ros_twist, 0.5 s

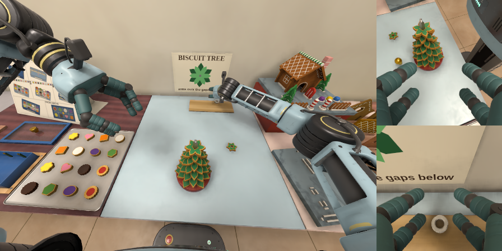R 755 -130 65, 80 0 -60, 0 -100 0, 35, tips 19 -26 131, 19 25 131, -19 25 131, -19 -26 131. L 331 162 265, -24 -65 -72, -94 34 0, 54, tips 19 35 131, 19 -35 131, -19 -35 131, -19 35 131. Base. Head 3 47. Camera 133 5 461, 68 4 -73, 5 -100 0

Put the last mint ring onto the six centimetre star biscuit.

right_twist: {linear: {x: 0.001, y: -0.001, z: -0.039}, angular: {x: 0.00, y: 0.00, z: 0.00}}
right_gripper: {position: 0.035}
right_thumb: {thumb_x: 0.000, thumb_y: 0.000, thumb_z: 0.000}
right_index: {index_x: 0.000, index_y: 0.000, index_z: 0.000}
right_middle: {middle_x: 0.000, middle_y: 0.000, middle_z: 0.000}
right_ring: {ring_x: 0.000, ring_y: 0.000, ring_z: 0.000}
left_twist: {linear: {x: 0.000, y: 0.000, z: 0.000}, angular: {x: 0.00, y: 0.00, z: 0.00}}
left_gripper: {position: 0.054}
left_thumb: {thumb_x: 0.000, thumb_y: 0.000, thumb_z: 0.000}
left_index: {index_x: 0.000, index_y: 0.000, index_z: 0.000}
left_middle: {middle_x: 0.000, middle_y: 0.000, middle_z: 0.000}
left_ring: {ring_x: 0.000, ring_y: 0.000, ring_z: 0.000}
cmd_vel: {linear: {x: 0.000, y: 0.000}, angular: {z: 0.000}}
head: {pan: 0.00, tilt: 0.00}
